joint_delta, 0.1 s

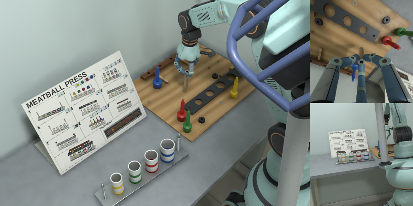R joints 23 19 99 4 53 -100, 440 -186 163, 0 0 -100, 26 97 0, 12, tips 0 -13 145, 12 6 146, -12 7 145. Torso joints 239. Base. Camera -61 787 1128, 39 -57 -73, -83 -56 0

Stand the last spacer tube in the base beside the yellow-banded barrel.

R442470529493501601488t500512494i483490489m516492491 B500500500
